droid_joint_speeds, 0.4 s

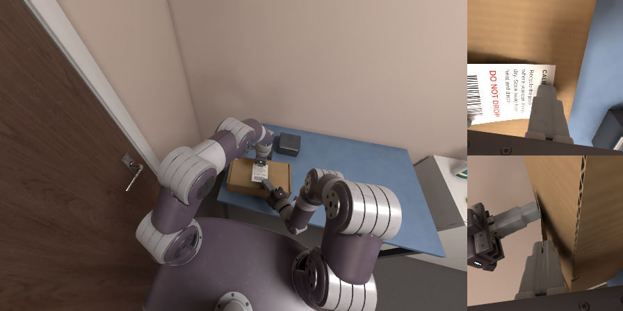R joints -4 43 85 67 -34 -92 -92, 407 -38 920, 76 62 -18, -21 -2 -98, 0. L joints -23 41 50 49 2 36 -70, 504 -1 916, 6 -5 -100, 100 -1 6, 0. Torso joints 817. Base. Camera 13 17 1681, 55 14 -82, 24 -97 0

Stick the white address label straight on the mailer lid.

[0.00, 0.00, 0.00, 0.00, 0.00, 0.00, 0.00, 0.96, 0.00, 0.02, 0.00, -0.01, 0.01, -0.01, -0.01, 0.96, 0.000, 0.000, 0.000, 0.000]
